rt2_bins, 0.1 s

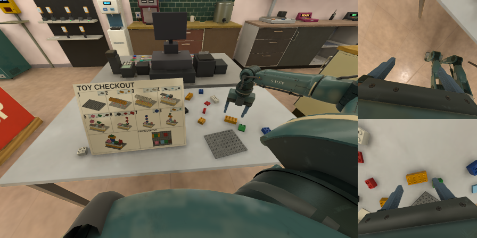R 391 -526 67, 1 0 -100, -80 -61 -1, 77. L 261 400 248, 0 0 -100, 0 -100 0, 110. Base. Head -29 45. Camera 101 -39 500, 62 -34 -70, -48 -88 0

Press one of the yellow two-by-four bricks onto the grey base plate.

0 128 128 125 128 128 128 76 128 128 128 128 128 128 0 128 128 128 128 128
